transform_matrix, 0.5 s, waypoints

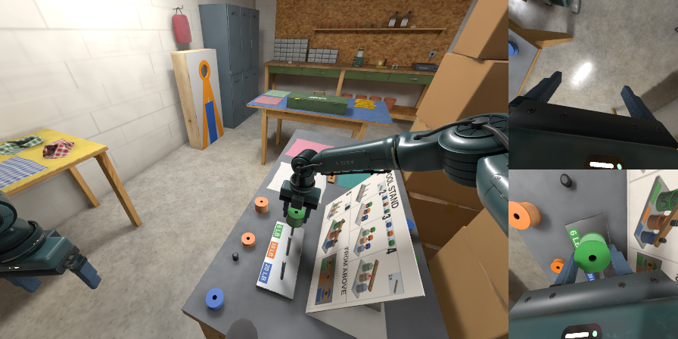R 537 -161 920, 1 1 -100, -43 -90 -1, 54. L 324 373 994, 0 0 -100, 0 100 0, 110. Base. Head -3 35. Camera 117 -4 1410, 81 -4 -58, -5 -100 0
right matrix: 0.905 -0.425 0.013 0.537 -0.426 -0.905 0.008 -0.161 0.008 -0.013 -1.000 0.920; gripper: 0.054
left matrix: -1.000 -0.002 0.000 0.324 -0.002 1.000 0.000 0.373 0.000 0.000 -1.000 0.994; gripper: 0.110
base: 0.000 0.000 0.000
head: -0.051 0.619

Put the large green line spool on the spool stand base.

right matrix: 0.905 -0.426 0.010 0.537 -0.426 -0.905 0.006 -0.162 0.006 -0.010 -1.000 0.911; gripper: 0.049
